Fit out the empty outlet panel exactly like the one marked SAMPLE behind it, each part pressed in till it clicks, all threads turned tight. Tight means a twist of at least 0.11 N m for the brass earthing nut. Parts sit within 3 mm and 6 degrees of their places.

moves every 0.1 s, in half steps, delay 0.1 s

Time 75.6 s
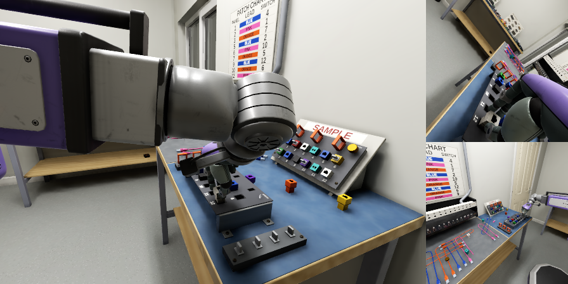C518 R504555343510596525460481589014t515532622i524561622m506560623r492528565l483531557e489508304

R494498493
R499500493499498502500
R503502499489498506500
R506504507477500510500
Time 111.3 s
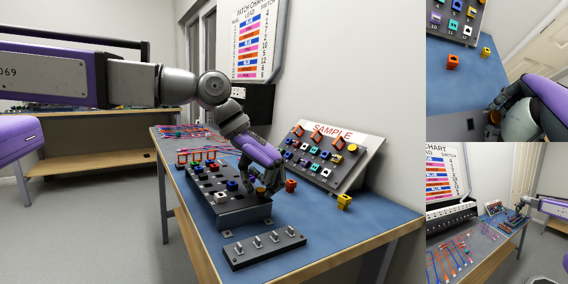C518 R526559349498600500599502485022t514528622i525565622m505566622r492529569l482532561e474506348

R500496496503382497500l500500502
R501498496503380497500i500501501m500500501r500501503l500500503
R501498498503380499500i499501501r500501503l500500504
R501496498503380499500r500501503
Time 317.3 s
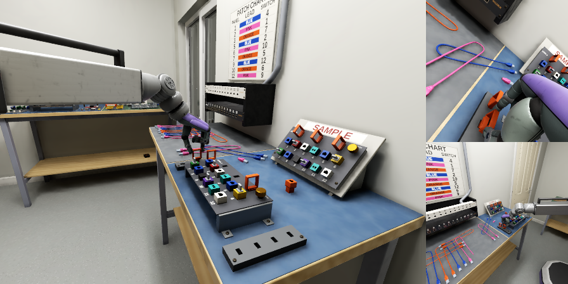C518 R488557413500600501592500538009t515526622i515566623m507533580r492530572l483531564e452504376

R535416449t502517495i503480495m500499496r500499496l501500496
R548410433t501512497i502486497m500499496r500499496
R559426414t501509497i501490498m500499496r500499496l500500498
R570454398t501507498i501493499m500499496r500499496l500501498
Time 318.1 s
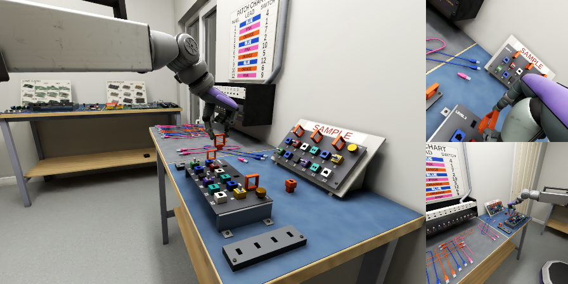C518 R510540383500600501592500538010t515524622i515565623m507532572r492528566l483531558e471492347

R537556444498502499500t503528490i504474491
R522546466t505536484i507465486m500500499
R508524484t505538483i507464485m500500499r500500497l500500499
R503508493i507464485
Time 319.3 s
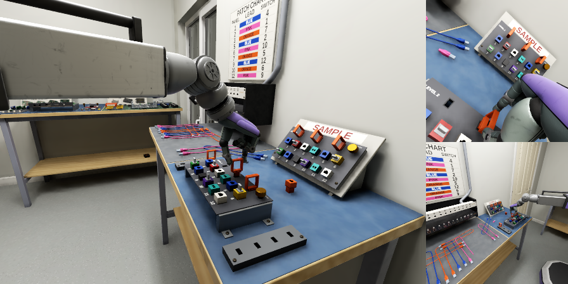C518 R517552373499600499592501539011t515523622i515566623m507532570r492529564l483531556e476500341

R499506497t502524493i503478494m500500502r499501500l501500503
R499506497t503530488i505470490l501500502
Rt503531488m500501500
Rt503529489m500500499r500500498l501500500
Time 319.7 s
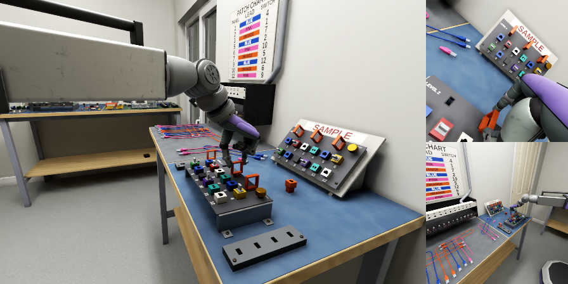C518 R517553373499600499592501539009t515525622i516566623m507533572r492529565l483531557e476501342

Rt503526490i504472491
Rt503523492i503476493
Rt502516495i503484496
R499502497t501505499i502494499r499500500l500500501
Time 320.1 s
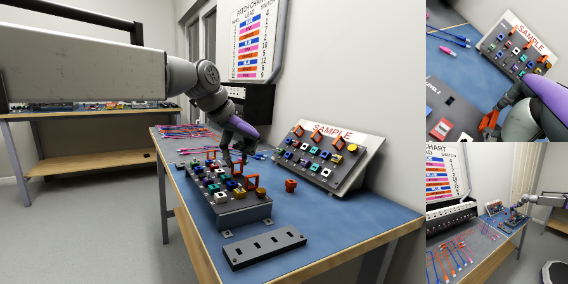C518 R517553373499600499592501539009t515525622i517566623m507533571r492529564l483531557e476501342

R498504499t499500500i499500500r500500501
Rt500499500
Ri500501500
Rt500499500r500500499
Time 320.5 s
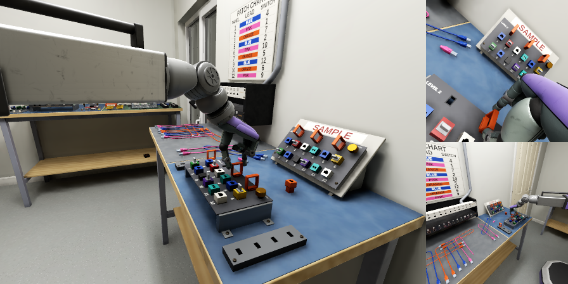C518 R517554373499600499592501539013t515523622i516568623m507532570r492529566l483531558e476502342

R499496497t500498500i500502500
R498480495503502499500t500495500i500507500m500500503r500500503l500500502
R496466494t500497500i499507500m500502506l501499506
R496470494t500499500i499504500m500501506r499502509l500501506
Rt500502500m499502511l500501505
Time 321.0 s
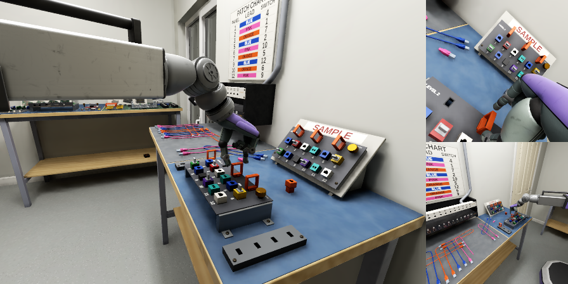C518 R517550373500600500592500538020t515519622i516574623m507533574r492529569l483530561e475499341

Rm499502509r499501506l500501503
R498498499501500498500m500503505r500501504l500501506
Rm500501503l500501506
R499498497m500501503r500501502
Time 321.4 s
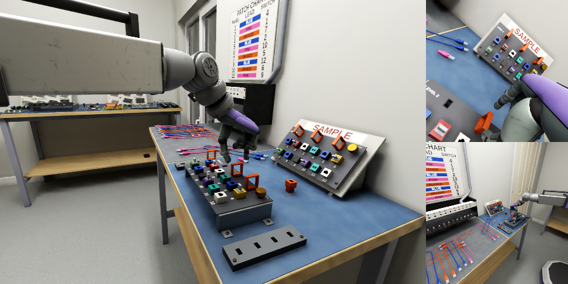C518 R517549373500600500592500538019t515521622i515574623m506536583r491531576l483531567e474499341

Rm500500502
Rt500503500i500492499m500501502
R499500497t500505500i500491499
Rm500500501
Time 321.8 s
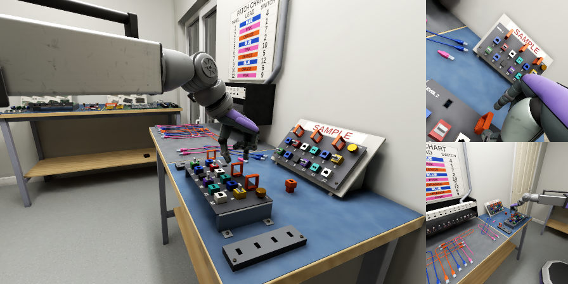C518 R517550373500600500592500538014t515523622i515568623m506536586r491532578l482532570e474499341

R499500497t500504500i500498500
Rt500504500
R501500498t500504500
Rt500504500i500498500
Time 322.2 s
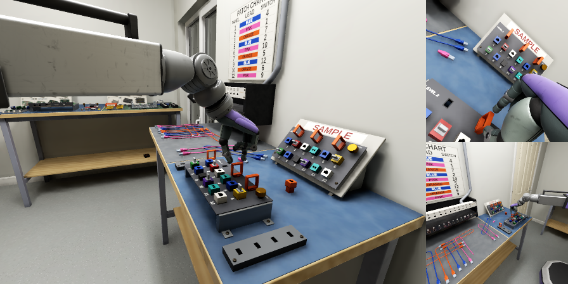C518 R517550373500600500592500538008t515528622i515566623m506536587r491532578l482532570e474499341

Rt500505500
Rt500505500i500498500
R499500497t500504500i501496500
Rt500504500i501495499
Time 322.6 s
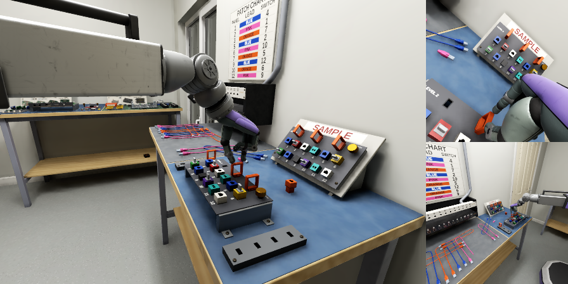C518 R517550373500600500592500538001t515533622i516564622m506536587r491532578l482532570e475499341

Rt500504500
R499504497t500504500i500496499
R499512497t499505500i499503501
R499518497t499505500i499505501
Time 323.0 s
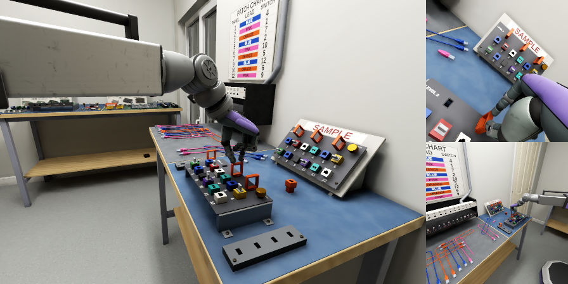C518 R517550373500600500592500538000t516537622i516559622m506536587r491532578l482532570e474500341

R501524498i499504501
R503524499t499505500i500498500
R504526500t500504500i501496499
Rt500504500i501495499
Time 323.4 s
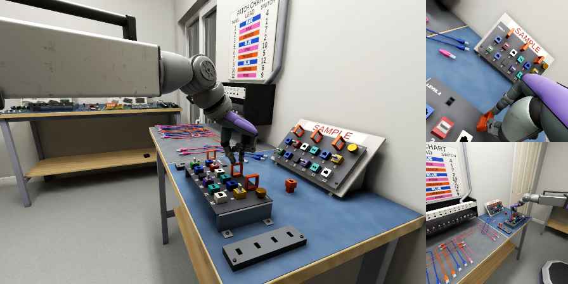C518 R516551373500600500592500538000t515540622i516561622m506537587r491532578l482532570e474500341

hold
Ri499504501
Rt500504500
R506516500t500489500i499506501
R506498500t500483500i499507501
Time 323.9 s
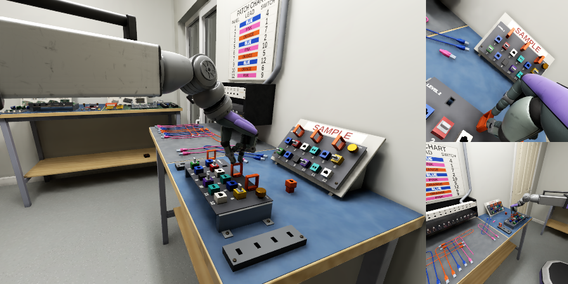C518 R516551373500600500592500538000t515539622i516562622m506537587r491532578l482532570e475500341

R499488513t500477499i499509501
R485484539t501476499i500509500
R471488570t500491500i500506500
R460494598t500501501
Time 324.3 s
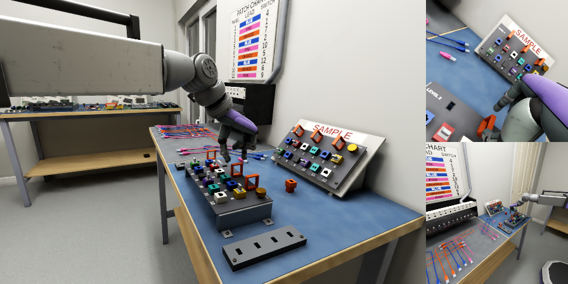C518 R515549378500600500593500538023t516516621i515572623m506536587r491532578l482532570e473498347

R456498612t500506501
R453498619502500501500
R454504617
R456518614t500501500
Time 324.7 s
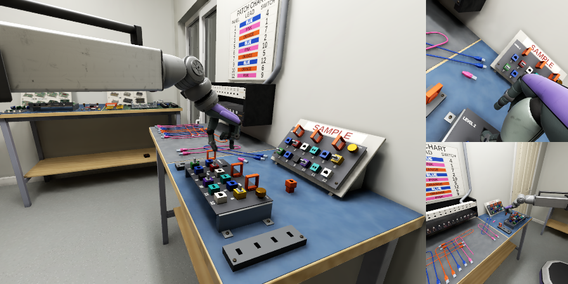C518 R507549400500600500593500538019t515520622i515574623m506536587r491532578l482532570e467499368

R462532597
R473540569
R483538538
R492530514
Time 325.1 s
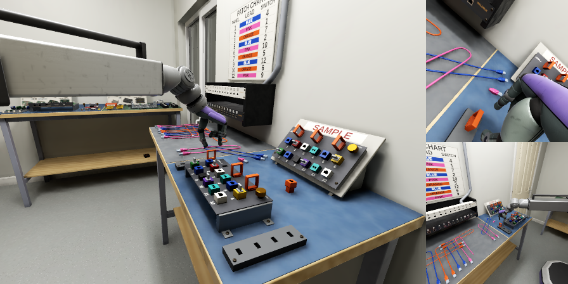C518 R500556417500600500593500538019t515521622i515574623m506536587r491532578l482532570e463505382

R497522503
R499518497
R499512497
hold
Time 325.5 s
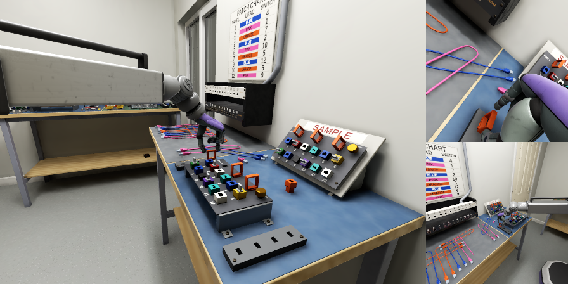C518 R500561419500600500593500538019t515521622i515574623m506536587r491532578l482532570e462508383

R501500498
hold
hold
R499496497t499501500i500493500
Rt499505500
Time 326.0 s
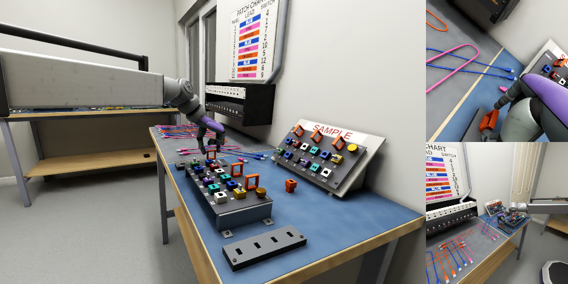C518 R500561419500600500593500538018t515521622i515572623m506536587r491532578l482532570e462509383

Rt500505500
Rt500505500
Rt501507498i501491498m500500499
Rt502521493i504476494m500499496r500499496l500500498
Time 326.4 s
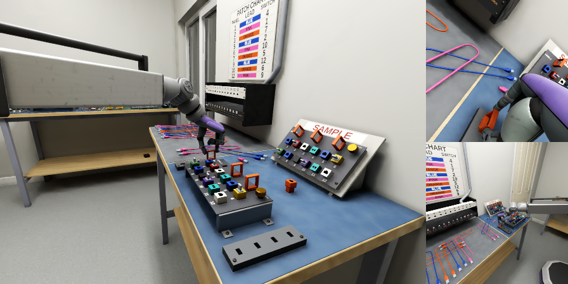C518 R500561419500600500593500538013t515524622i515568623m506536587r491532578l482532570e462509383

R499492497t504532486i507464487m500498496l501499496
R499488497t504536484i507462485m500498496r500499496
R499480497t504536483i507462484m500498496r500499496l502499496
R500474496t504534485i507464486m500498496r500499496l501500496
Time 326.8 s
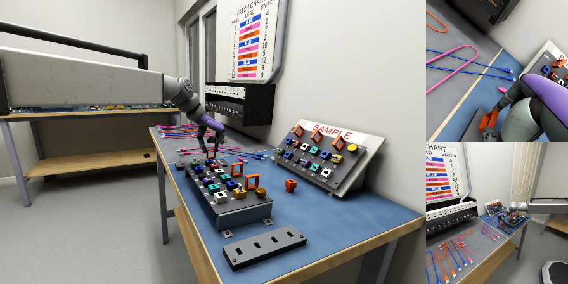C518 R500559419500600500593500538009t515525622i515565623m507534582r492531574l483531565e462507382

R505460481t503528489i505470490m500499496r500499496l501500496
R513450460t502522492i504476493m500499496r500499496l501499496
R526446428t502515495i503482496m500499496r500499496l501500496
R533456404t501511497i501487497m500499496r500499496
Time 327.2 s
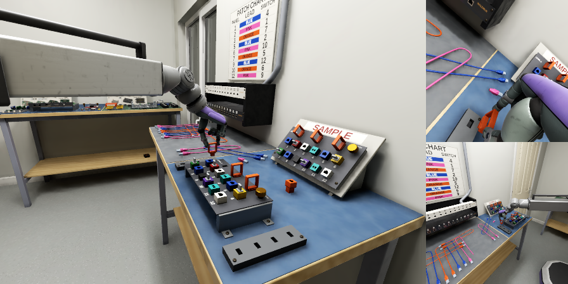C518 R502551412500600501592500538009t515525622i516566623m507533577r492529570l484530560e464500376

R538476390t501508498i500491498m500499496r500499496l500500498
R536492396t501507498i500495499m500500496r500500496l500500499
R529508421t501506499i500497500m500501498l500500501
R518514447t502508498i501495499m500501500r500501498l500500503
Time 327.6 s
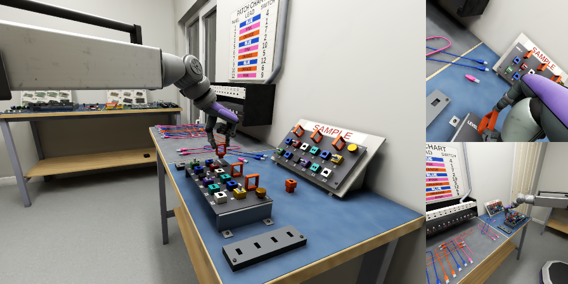C518 R509549393500600501592500538011t515522622i515565623m507532572r492529566l484531557e469498359

R508510473t502514497i501491498l500500502
R502502490498500499500t502519494i502484496m500500499r500501498
Rt502527491i504475493r500500497
Rt504536484i507463485l501500500
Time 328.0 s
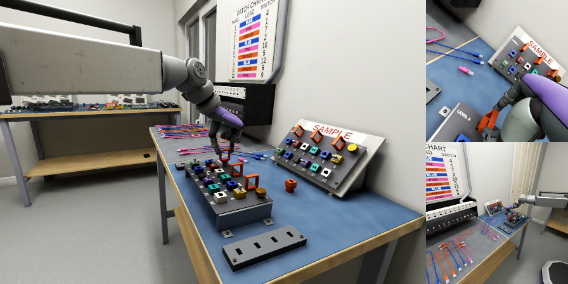C518 R510550390500600500592500538010t515525621i515566623m507533572r492529566l483531558e470499356

Rt504536484i507462484m500500498l501500499
R499500497t504532487i506467488
R501502498498498499500t503526490i505473491r499500497
R501504498t502521493i503479494
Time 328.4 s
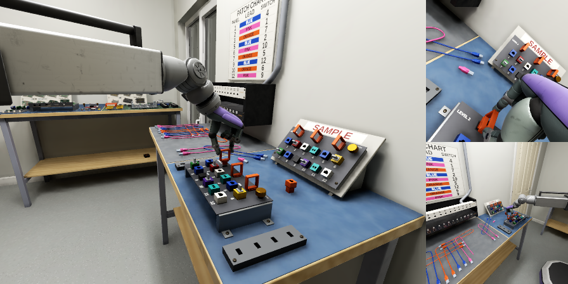C518 R510551390500600499592500538009t515525622i515565623m507533571r492529565l483530557e470500356

R499504497t501515496i502485497m500499499l500501500
R499506497t501511497i502489498
R499506497t501508498i501491499
R499506497t501507498i501495499m500500501r500500499l501500501
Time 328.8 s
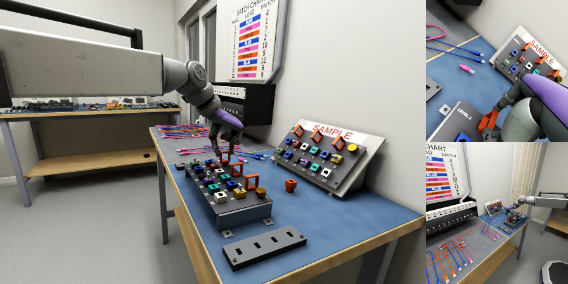C518 R511552390500600499592500539011t515523622i515565623m507532570r492529564l482531556e470501356

Rm500500502r500501500l501500503
Rt501512497i501492498
Rt501517496i502486497l501500502
Rt502520494i503481495m500500499r500499498l501500500
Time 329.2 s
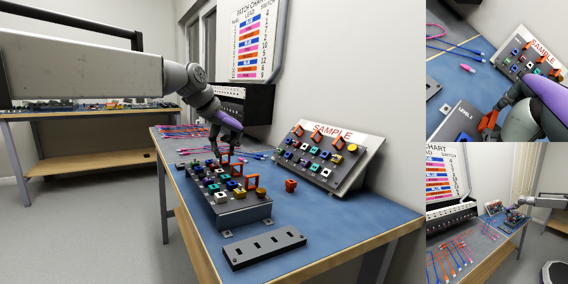C518 R510553390500600499592500539010t515524622i515566623m507532572r492530565l483531558e470501356

Rt501518495i502483496m500500499r500500499
R499502497t500505499i500494499m500500499l500500501
R499504497500498500500t500499500i500501500m500500501r500501500l500500501
Rt500498500
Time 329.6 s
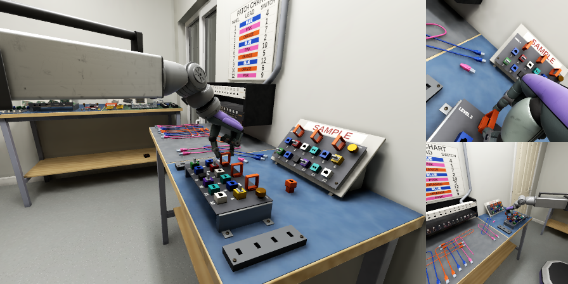C518 R510554390500600499592500539011t515523622i515567623m507532571r492530565l482531558e470502356

Ri500501500
R501498498t500499500i500501500
R499496497t500497500i500503500
R497482497502502501500
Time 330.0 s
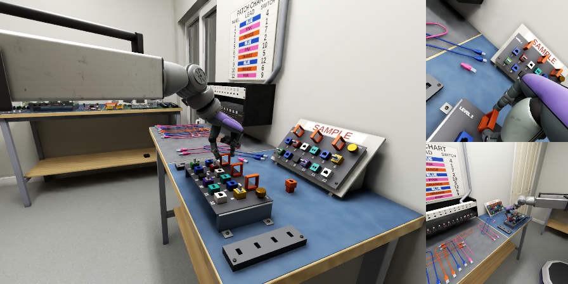C518 R511554390500600499592500540014t515521622i515569623m507532572r492530565l482531558e470502356

R494466498502504501500t500498500i500504500m500500503r500500502l500500502
R494470498t500501500m500501508r499501504l500500505
Ri499503500m500501506r499499507l500501509
R499496497r499501506l500501505
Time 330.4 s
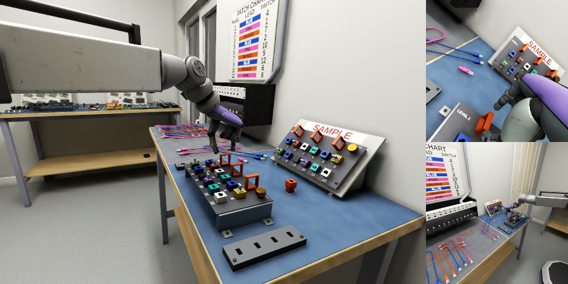C518 R510549390500600500592500538017t515520622i515573623m507533578r492530570l482531562e469499356

Ri500501500m500501503
Rr500501503l500501502
Rt500503500i500498500m499503508r500500505l500501506
R501500498t500505500i500496500
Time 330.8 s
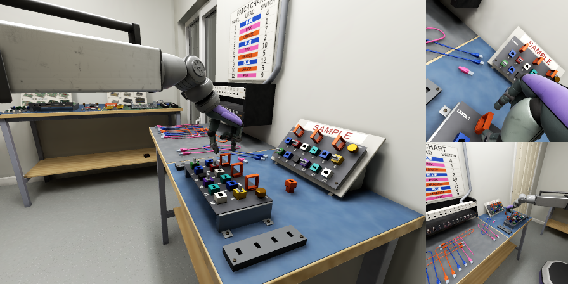C518 R510549390500600500592500538017t515521622i515573623m507534582r491531575l482532567e470499356

Rr500500503
Rt500504500i500496500
R499500497t500504500i500496500
Ri500496500
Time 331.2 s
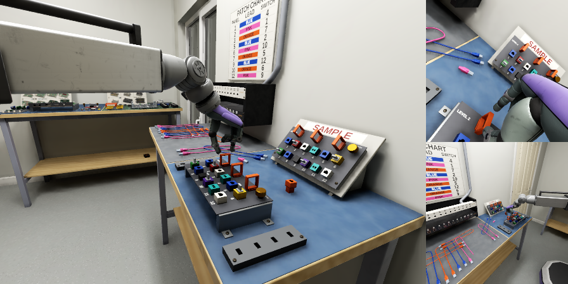C518 R510550390500600500592500538011t515527622i515568623m506536587r491531578l481532570e470499356

Rt500504500i500495499
Rt500504500i501495499
Rt500504500
Rt500504500i500501500
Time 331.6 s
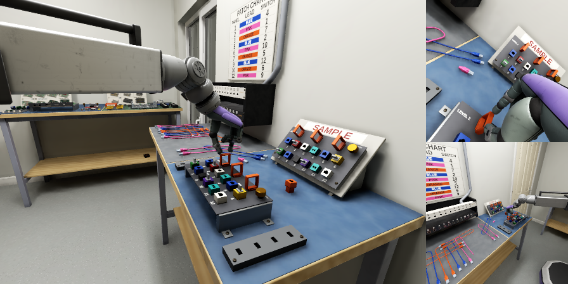C518 R510550390500600500592500538003t515531622i516562622m506536587r491531578l481532570e470499356

Rt499504500i499503501
Rt499504500
R499500497t500504500
Rt500504500i500497500
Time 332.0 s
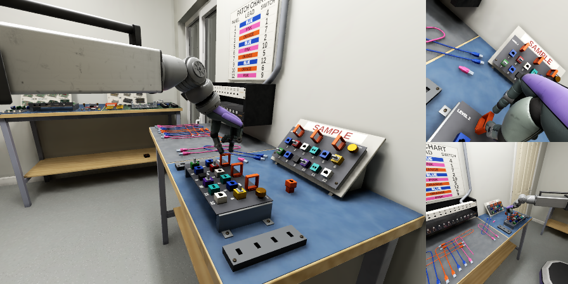C518 R510550390500600500592500538000t515536622i515566623m506536587r491531578l481532570e470499356

R499504497t500504500i500495499
R498510499t500504500i501495499
R500518500t500504500i501496499
R501522498t500504500i500502500
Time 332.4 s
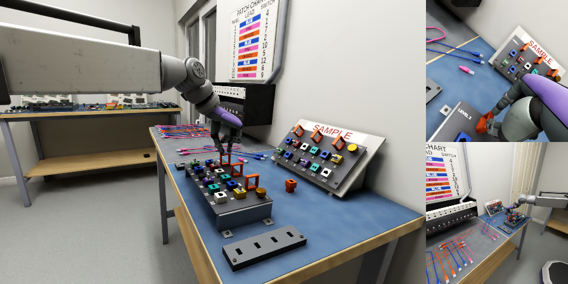C518 R509550390500600500592500538000t515539622i516560622m506536587r491531578l481532570e470500356

R503524497i499504501
R504524500t500504500i499505501
hold
Ri500499500
Rt500504500i501496499
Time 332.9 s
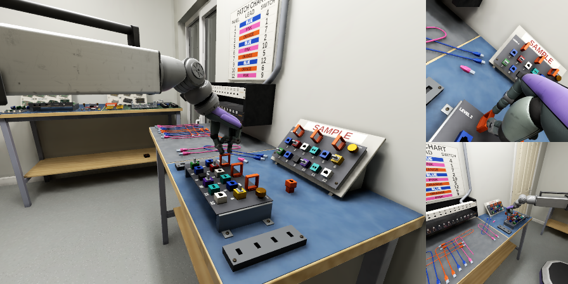C518 R509551390499600500592500538000t515540622i515565623m506537587r491531578l481532570e470500356

Ri501495499
R505514498t500490500i500501500
R505496498t500484499i499506501
R504468495t500478499i499510501
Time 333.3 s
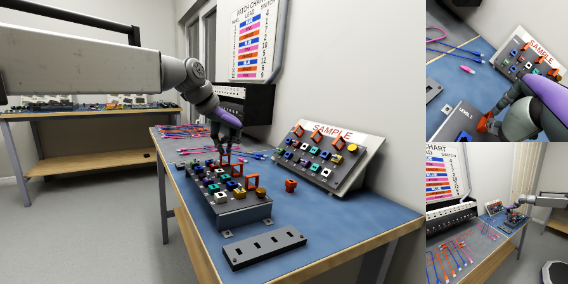C518 R510551390499600500592501538000t515536621i516563622m506536587r491531578l481532570e470500356

R497434486t500476499i499511501
R487416461t500488500i500511500
R478420425t500494501i500510500
R469434393t500499501
